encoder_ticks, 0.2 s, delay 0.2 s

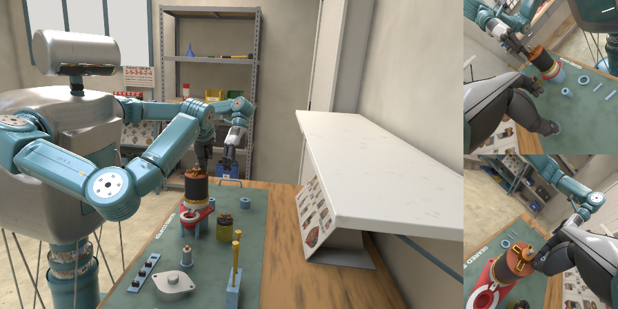R joints 81 15 -50 93 84 -86 -19, 488 21 1015, 1 7 -100, 4 100 7, 0, tips 16 38 124, 17 57 125, 7 45 62. L joints 93 44 -71 78 114 -84 -61, 543 206 972, 0 0 -100, 9 100 0, 71, tips 16 -4 124, 24 -90 125, 7 -90 125. Torso joints 238. Base. Camera 689 -817 1327, -13 95 -30, 99 15 4
2973,2220,1485,3110,3002,1071,1833,0,16,38,124,17,57,125,7,45,62,3104,2550,1244,2940,3344,1090,1357,71,16,-4,124,24,-90,125,7,-90,125,238,0,0,2048

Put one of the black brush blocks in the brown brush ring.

2970,2221,1484,3111,3000,1072,1832,0,17,41,123,17,54,124,7,45,62,3104,2550,1244,2940,3344,1090,1357,71,15,-4,124,23,-89,125,7,-91,125,238,0,0,2048
